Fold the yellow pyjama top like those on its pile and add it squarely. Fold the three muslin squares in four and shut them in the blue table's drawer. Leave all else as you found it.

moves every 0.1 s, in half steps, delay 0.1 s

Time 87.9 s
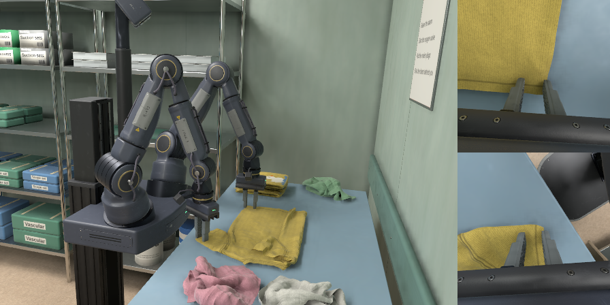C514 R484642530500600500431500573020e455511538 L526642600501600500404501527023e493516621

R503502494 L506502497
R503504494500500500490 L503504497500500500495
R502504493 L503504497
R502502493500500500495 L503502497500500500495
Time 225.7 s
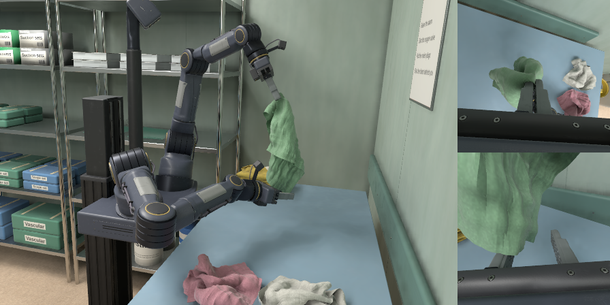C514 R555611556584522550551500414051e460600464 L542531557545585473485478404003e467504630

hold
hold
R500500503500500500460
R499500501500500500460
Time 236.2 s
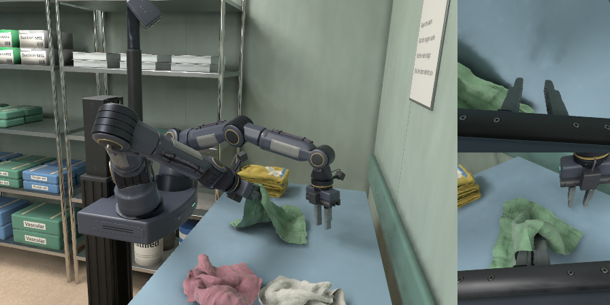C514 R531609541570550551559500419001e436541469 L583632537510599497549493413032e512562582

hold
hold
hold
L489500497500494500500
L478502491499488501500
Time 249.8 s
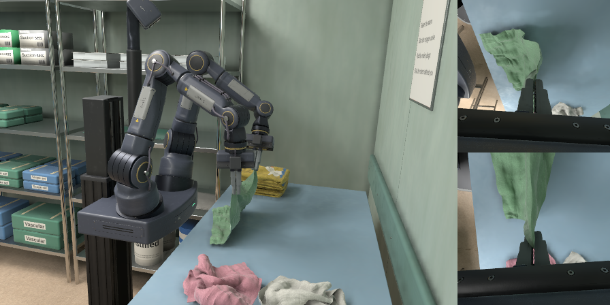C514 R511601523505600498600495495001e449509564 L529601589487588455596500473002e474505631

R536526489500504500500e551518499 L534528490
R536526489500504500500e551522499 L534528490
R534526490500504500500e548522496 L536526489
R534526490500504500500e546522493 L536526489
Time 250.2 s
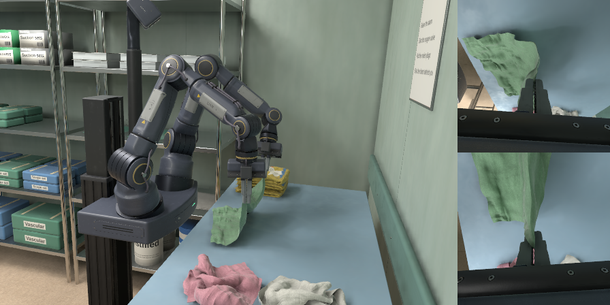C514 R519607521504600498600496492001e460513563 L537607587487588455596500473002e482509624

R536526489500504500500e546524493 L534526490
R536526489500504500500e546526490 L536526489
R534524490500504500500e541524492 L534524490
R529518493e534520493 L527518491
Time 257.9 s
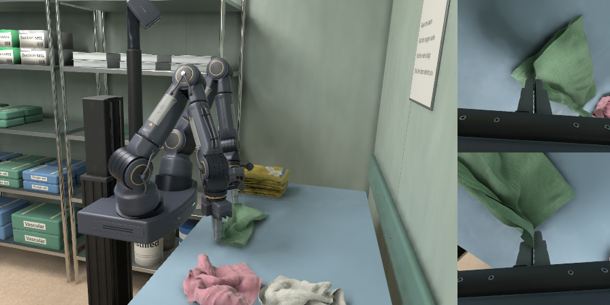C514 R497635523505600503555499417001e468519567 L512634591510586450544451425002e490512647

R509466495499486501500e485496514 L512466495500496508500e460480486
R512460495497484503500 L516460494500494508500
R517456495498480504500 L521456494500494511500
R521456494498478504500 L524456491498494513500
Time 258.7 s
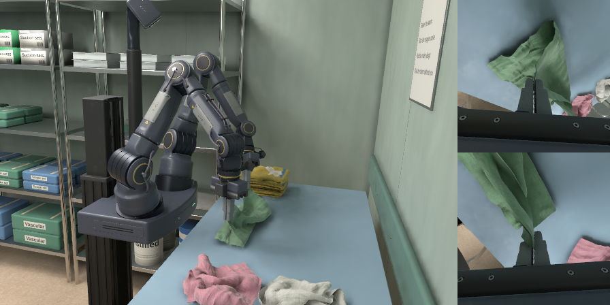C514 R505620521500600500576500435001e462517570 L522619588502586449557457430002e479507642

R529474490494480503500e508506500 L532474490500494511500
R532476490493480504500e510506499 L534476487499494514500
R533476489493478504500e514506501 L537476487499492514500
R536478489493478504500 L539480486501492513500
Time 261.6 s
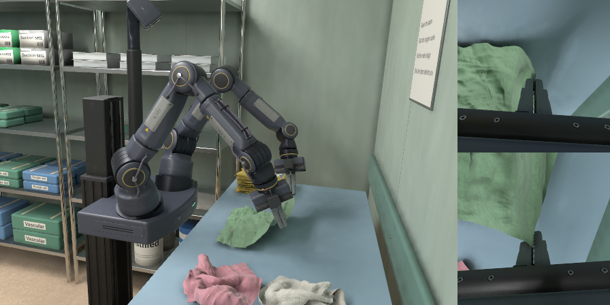C514 R546620509542590510590457510001e471516537 L564620576509589454596480480002e497519615

R530528488499482482500e506520412 L527530494501478501500
R530532488499482482500e506528410 L529532493501478501500
R530538491501482483500e501538392 L527532494501480501500
R530538491501484483500e491550375 L527534494501480501500
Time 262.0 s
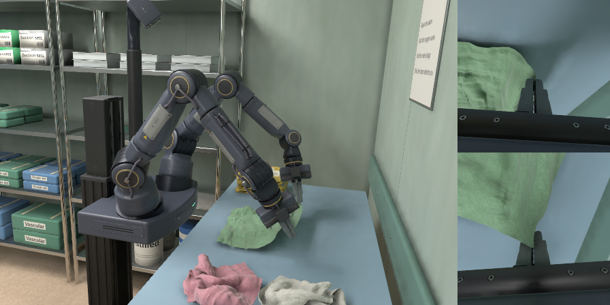C514 R553627506552584516581446522001e472520519 L570626575515589457598482496002e501523610

R530538491501484480500e487564371 L527536494501480501500
R530540491501484480500e488578381 L526538495503478500500
R526534493501486486500e491572410 L521532497503482500500
R519524494500490489500e495560439 L516524496501488501500
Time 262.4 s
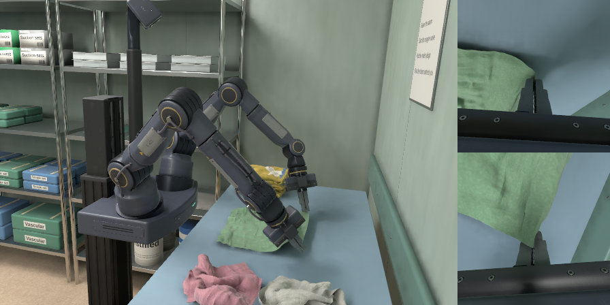C514 R560636504560577523571436531001e471533493 L576635573520590462598483511002e505530605

R508512500502494493500e498534469 L507510502500494500500
R501504501500498497500e502514487 L501502504
hold
hold
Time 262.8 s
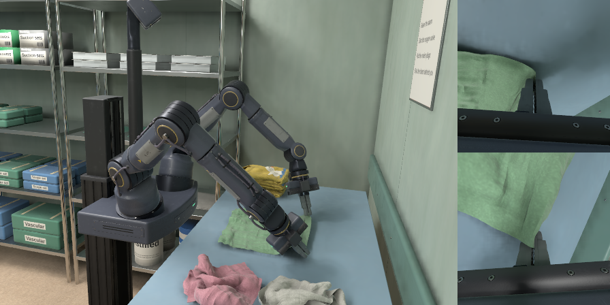C514 R563639503562574526567433533001e470540485 L578637573521590463597483515002e507532602

R497500503500500500518
L499498501
hold
hold
hold
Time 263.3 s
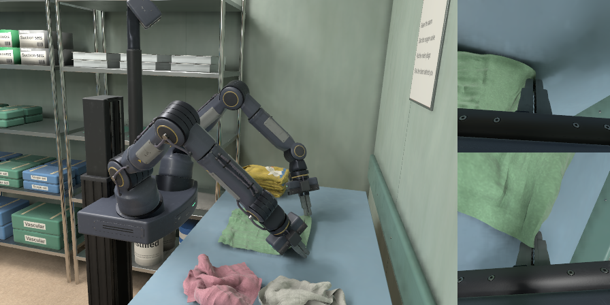C514 R562639504562574526567433533001e470541484 L578637573521590463598483514002e507532602

R499498501
hold
hold
R499498501
R502494493501502504500
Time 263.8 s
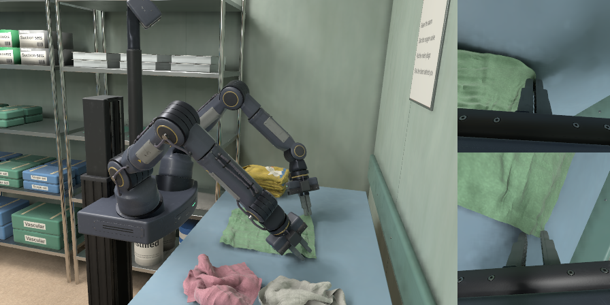C514 R562639504562574526567433533019e470541484 L578637573521590463598483514002e507532602

R505490485501504510503
R505484479501510516500e520480536
R504482472502516520500e521480540
R502482479503522521500e524478546
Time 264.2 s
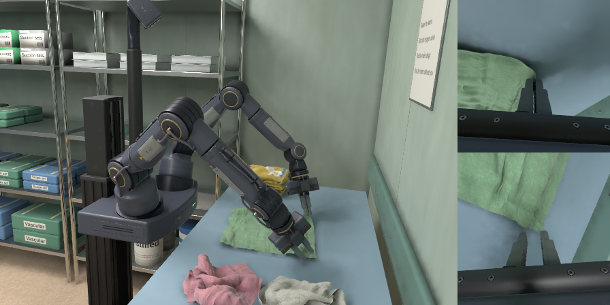C514 R563637500558578524572438530019e472538489 L578637573521590463598483514002e507532602

R499486493505528520500e526478552
R499488501506530519500e525480553
R497488503508532517503e525484553
R500488503506532516500
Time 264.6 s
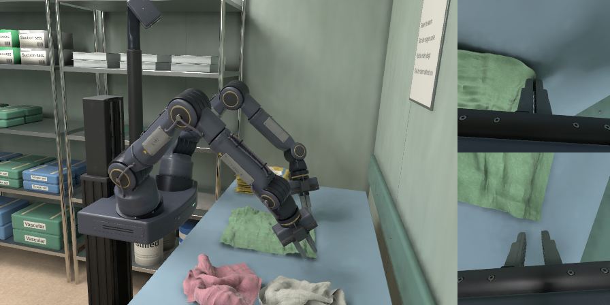C514 R564634497549585517585449512022e476533499 L578637573521590463598483514002e507532602

R498490504505532517500
R500492506505532517500
R500492506505532517500
R498494504505530517500
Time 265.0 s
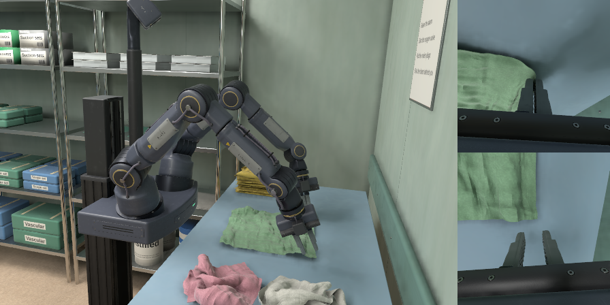C514 R564632498541591510591460488025e481530511 L578637573521590463598483514002e507532602

R498496504506530516503
R498498504506534516500
R498498504505534514500
R500498506504534510500
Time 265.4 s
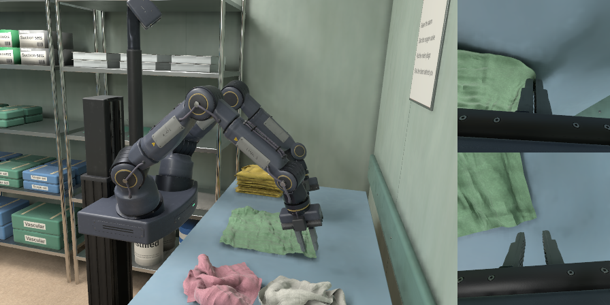C514 R564632499531595505589473465025e485531519 L578637573521590463598483514002e507532602

R497500506502536509500
R497500506502536509500
R497500506502536509500
R497500506502534509500
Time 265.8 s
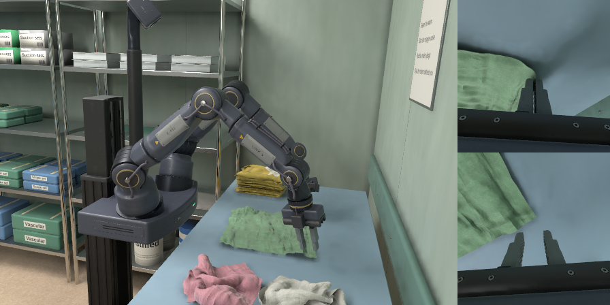C514 R564632500524597500577481439028e489533527 L578637573521590463598483514002e507532602

R497500506504534507503e520516530
R495502507505536509500
R497502508502534509500
R495502507501528507500
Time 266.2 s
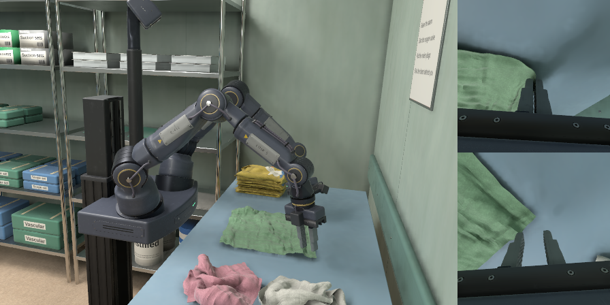C514 R564632501518598498561487422028e492535532 L578637573521590463598483514002e507532602

R497502506501520504503
R497500503503512503500
R499500501501504501500
hold
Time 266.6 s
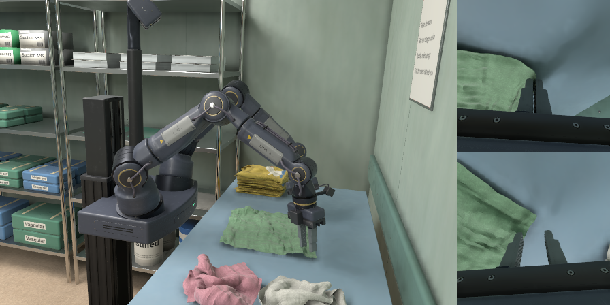C514 R563633502513599496548490413031e494537535 L578637573521590463598483514002e507532602

R497498500
hold
hold
R504500504500500503500
R510504507501500504500
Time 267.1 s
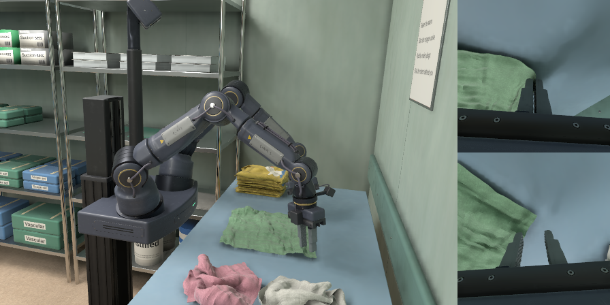C514 R563633502513599496548490413031e494537535 L578637573521590463598483514002e507532602

R512508510502500509500
R514510512504500510500
R515514510504500510500
R511518506504500510500
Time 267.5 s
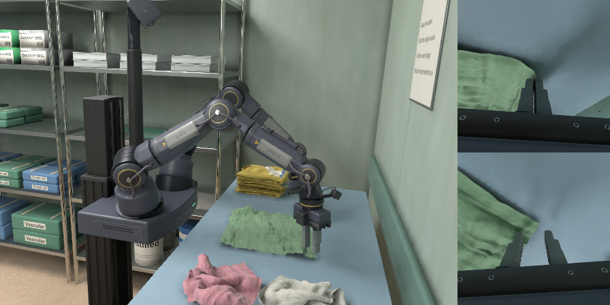C514 R567635504506600498549495413031e497542535 L578637573521590463598483514002e507532602

R507522505501500507500
R504524504501500504500
R503520503
R501514501500500503500
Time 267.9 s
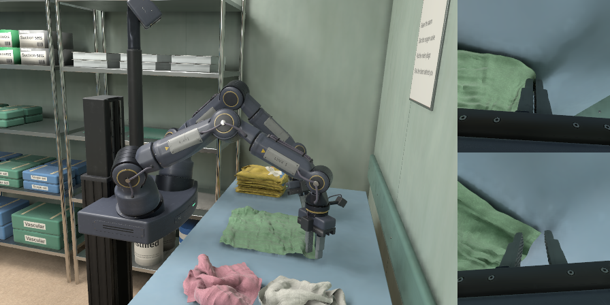C514 R569640505501600500549499413031e501550534 L578637573521590463598483514002e507532602

R499506501
hold
R497498500
hold
hold
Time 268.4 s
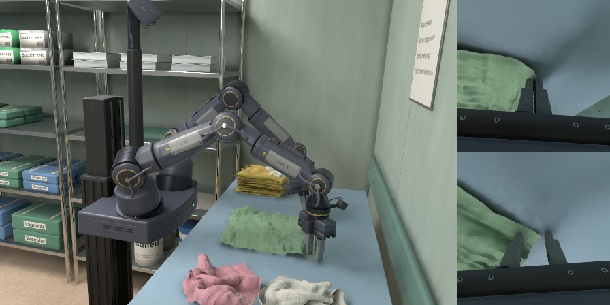C514 R569642505500600499549499413031e502552533 L578637573521590463598483514002e507532602

R499502501
R499504501
R497504500
R497504500
R497506500
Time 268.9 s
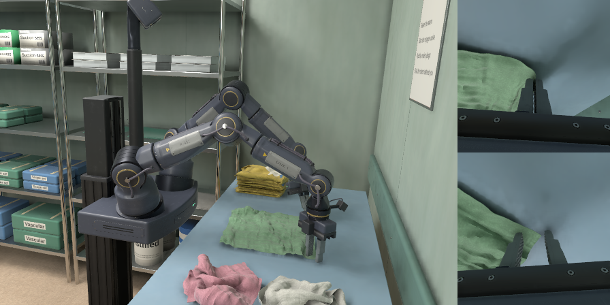C514 R569642505500600500549499413032e502552533 L578637573521590463598483514002e507532602

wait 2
R497506503500500500492
R494506505
R493504510500500500484
R491504511
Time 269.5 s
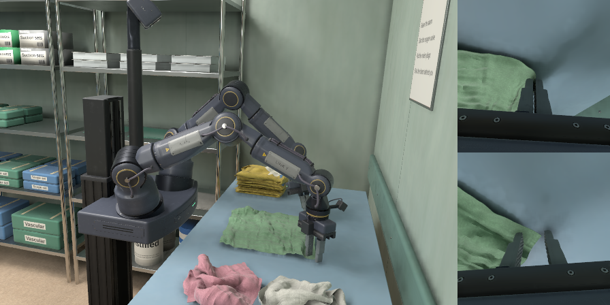C514 R568642505500600500549500413031e502552533 L578637573521590463598483514002e507532602

R493504510500500500480
R494504508
R494504508500500500495
hold
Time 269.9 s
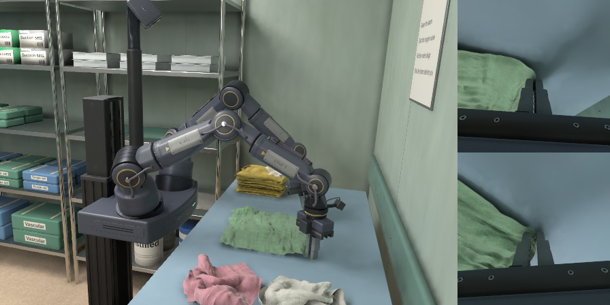C514 R568642507500600500549500413003e502551534 L578637573521590463598483514002e507532602

R496504504
hold
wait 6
R494492503501494499500 L496490501500502500500
R490478504503486494500 L491480502499506501500
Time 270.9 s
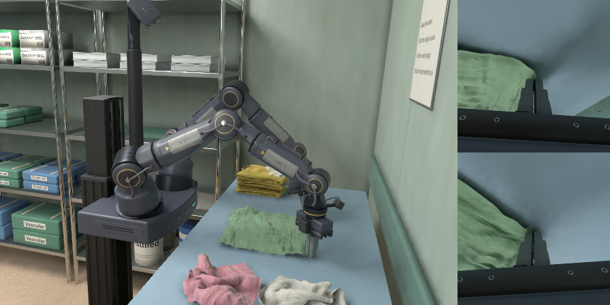C514 R567642508500600500549500413001e501550535 L578637573521590463598483514002e507532602

R484460504506478492500 L486470502500512503500
R479448503507472490500 L480464505500514503500
R474448505508470488500 L476462506500516503500
R471450507508470488500 L473464506500516503500
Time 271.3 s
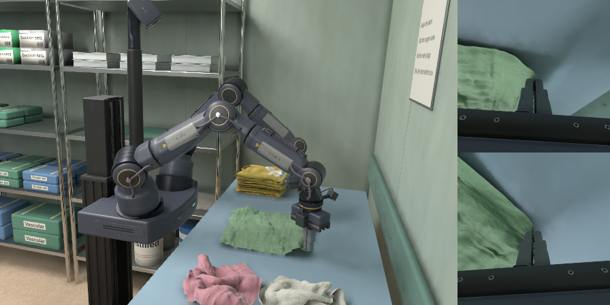C514 R564636508505600505562501421001e496541532 L576632574517591461599485507002e505529604

R470456509509470489500 L470468506500516503500
R467460509509470489500 L467468509499516501500
R461464508508472488500 L463468510499520499500
R456464511505474487500 L459470511499522496500
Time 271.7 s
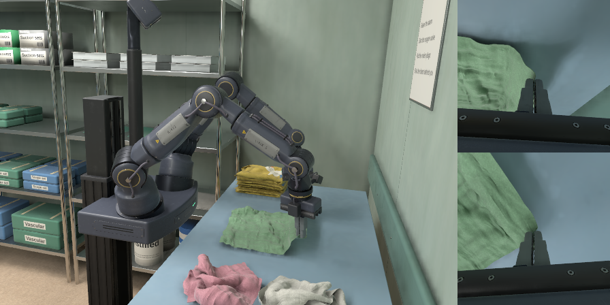C514 R558626510512598513578499437001e487530527 L570624575511591459599486495002e501524609

R450466511503474486500e445456485 L454470512499520493500
R446468515503474486500 L450470514499520493500
R441472516505474487500 L446472515500520494500
R440474517505474487500 L443476515500522494500
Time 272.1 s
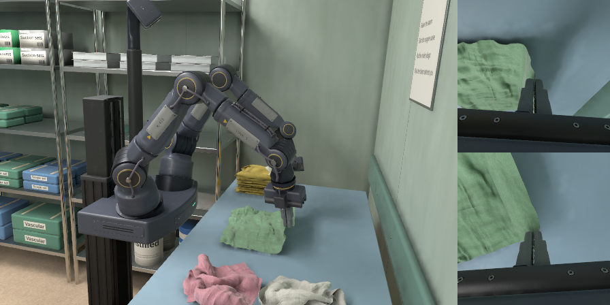C514 R548619512519596519588492454001e474520523 L560618577508590457596481480002e494517615

R439480516503474486500 L440482515499522493500
R441486516503476486500 L443488515499520493500
R443496515501476486500 L444496516499520490500e471482530
R444504513499474484500 L446506515498522486500
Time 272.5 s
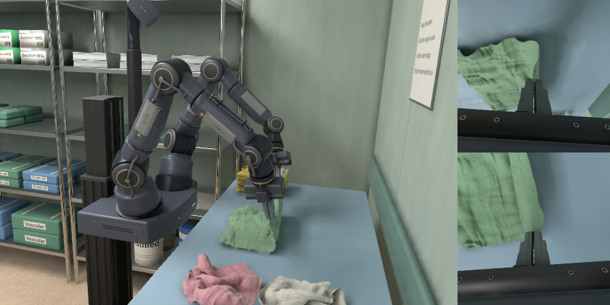C514 R535615515525593527594483471001e460513517 L547614580506589455591476465002e486511623

R443514515498472483500 L443514515498522483500
R443520515496474484500 L441520516498522483500
R443526515495474483500 L441526516498522483500
R447530514496474481500 L446530515498520483500
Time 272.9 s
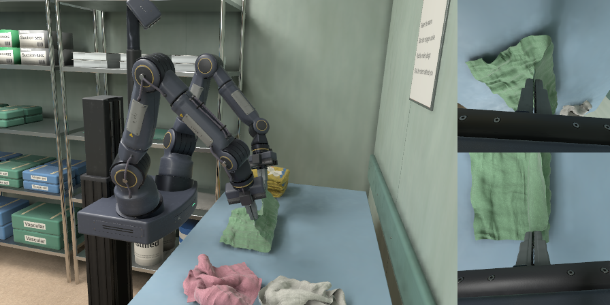C514 R523618518530590531595471491001e449511512 L535617583509588453580465451002e481508632

R450532511495474483500 L450532514498520483500
R453534511495474483500 L454534512499522482500
R459536511492474483500 L460536510499520482500
R463536510492476483500e489518459 L464538509498518483500
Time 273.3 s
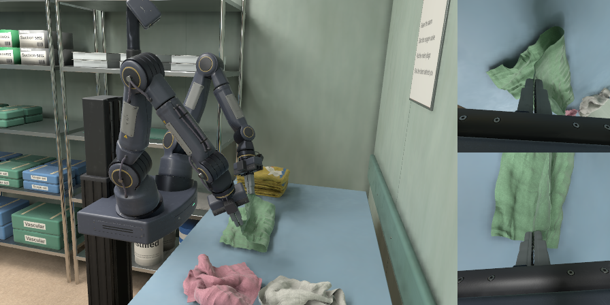C514 R512625520536587534590459510001e444511506 L525624586513586450566455440002e482508640

R471534507493482487500e485526446 L473532506498514486500
R479526503496488490500e481530441 L476526506500512492500e538526538
R484520504496490490500e481530447 L477524505500510494500e516506479
R484520504495490491500e482530451 L483520502498510491500e505494441
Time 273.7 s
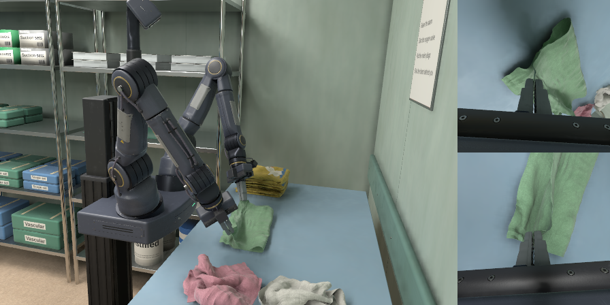C514 R506632522540584536583450524001e440516496 L519631587516584448555449434002e491513650

R486520502496490493500e485530454 L490518501498508489500e504496439
R484522504498490491500e485536454 L491522502499508490500
R486524505498490491500e486536456 L490524504499508490500
R490516504497492494500e493526469 L493516504500506492500
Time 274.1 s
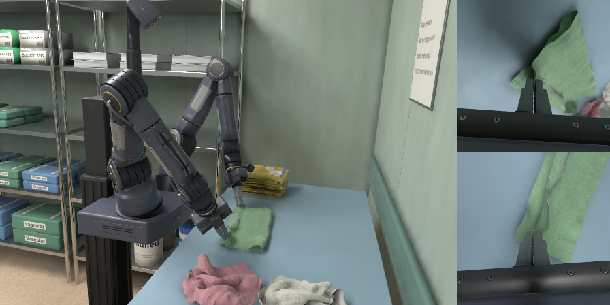C514 R503637522543583536578446531001e437523485 L516636587518582446547445431002e493513639

hold
R499498501499500499500
hold
hold
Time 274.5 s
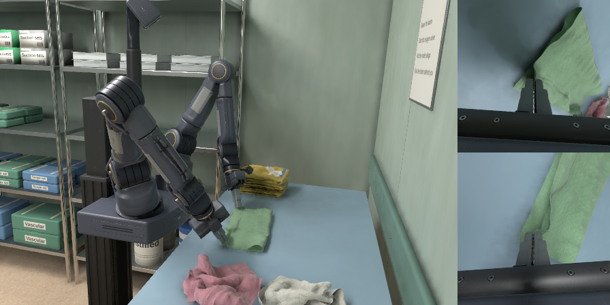C514 R502639523544582537575444535001e436527481 L515638588519582446544444430002e495514634

R499500501
hold
L497500503
R499498501 L498500504
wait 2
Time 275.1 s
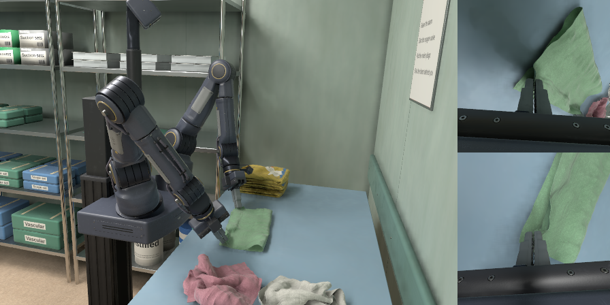C514 R502639523544582537575444535001e436527481 L515638588519582446544444430002e495514634

hold
R500502503499500493500 L494502500495500494500
R501502504499502487500 L493504501492498488500
R503502503499504484500 L493504501492496486500
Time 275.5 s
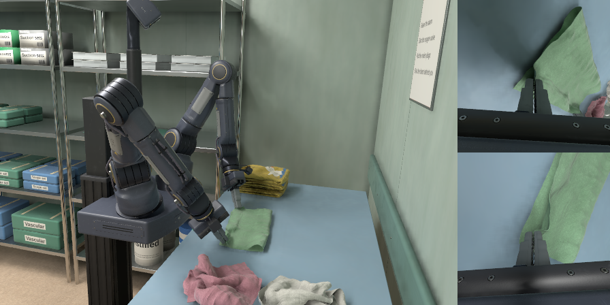C514 R502639523547581536574442535001e435528480 L514639588521580444542441431002e495514633

R503500503499504484500 L494502503492496486500
R503500503499502490500 L497502503496498490500
R500498503
R500498503500500497500
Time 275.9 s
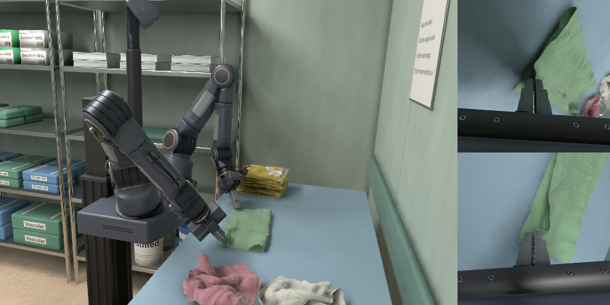C514 R503640523554577535569436533001e430535473 L514639588529576442538435435002e498517625

hold
R499498501500500500500
hold
hold
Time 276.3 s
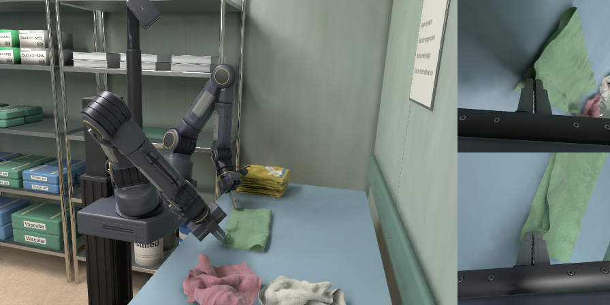C514 R503639523555576535569435533001e430535473 L514640588529576442538435435002e498517625

hold
hold
R499500501
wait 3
R499498501500500500520 L499498501500500500520
hold
hold
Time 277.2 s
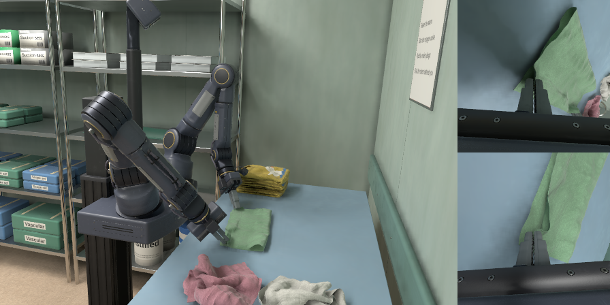C514 R503639523554576535569436533001e430535473 L514639588529576442539435434002e498517625

hold
hold
R497502503
hold
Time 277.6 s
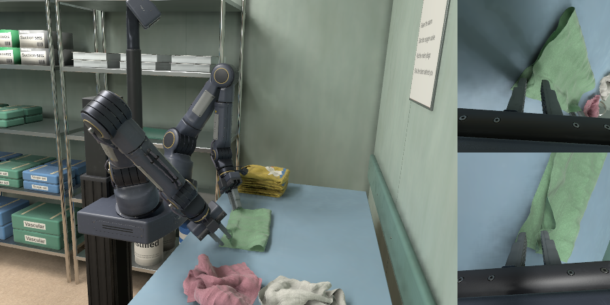C514 R503639523555576535569435533021e430535473 L514639588529576442538435435022e498516625

hold
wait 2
R492500500 L494500508
R479496492 L486496521
R468488486499500501500 L482488530501500501500
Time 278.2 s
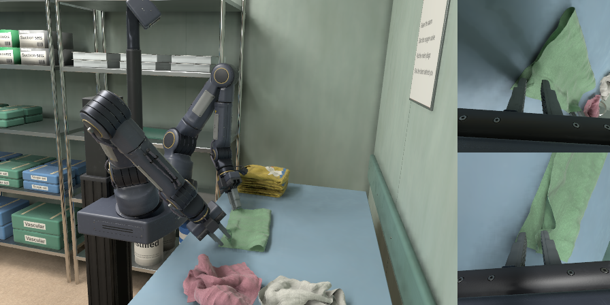C514 R502639523555576535569435533021e429535473 L513639589529576442538435434022e497516626

R467476485497500503500 L483476538503496503500
R475462488493496504504e462454544 L487464539504490504503
R489448491488492508500 L494448535507482507500
R499448493485490511506 L502446526507478510506
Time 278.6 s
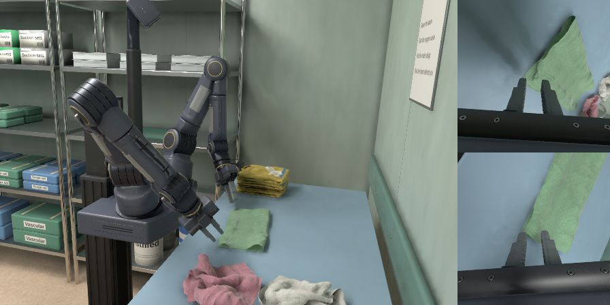C514 R496633519552579533570438537021e420528479 L510633596530578445543438435022e490511636

R506460497487492509500 L504460516505482509500
R506476497493496507500e500476533 L502478509505488506500
R504482496496498504500e495488518 L503482506504490504500
R503482497496496504500e497488517 L501482507504492504500
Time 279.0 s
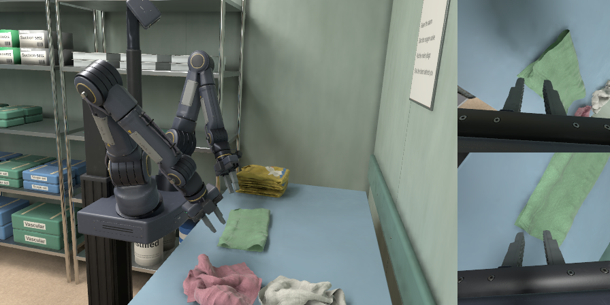C514 R498625518545584529571446545027e420518491 L511625599531582452555443439028e472506652

R503482500494496503500e499486520 L500484506503492503500
R504480499493496504503e501486521 L504482507503490503503e482506539
R509476498493492507500e505486523 L511476512506484503500e477508540
R517468501490488510506e512486522 L523470519507472505505
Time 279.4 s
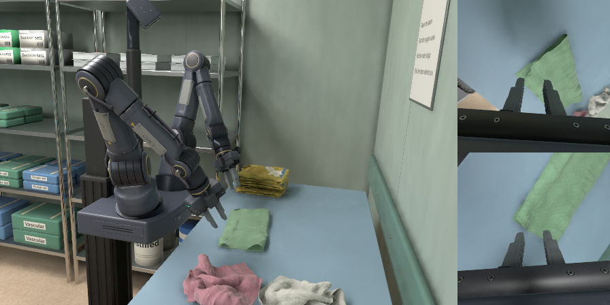C514 R499621518542587526571451550029e419515496 L511622601532584456561446441028e467507659

R525464507487486512500e518494511 L531468513507470505500
R534466510487486512500 L538470506507470505508
R540470514487486512500 L548474502508468503500
R546472520487486512505 L558476498510468505500
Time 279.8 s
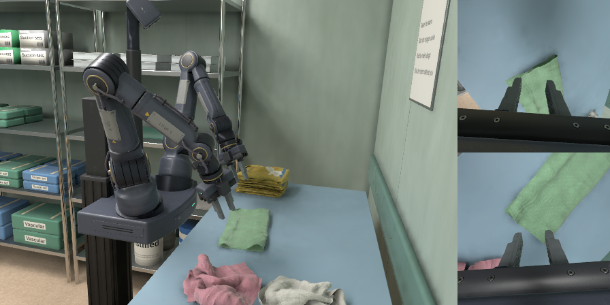C514 R505614519531592521569462561033e423513498 L519615603538587470575452454036e462507664

R551476526487486512500 L564482493507470505500
R555480530487486512500 L568486491507470505504
R550488527490488510500 L561492492507474502500
R537494520493490507500 L548496493504480502500
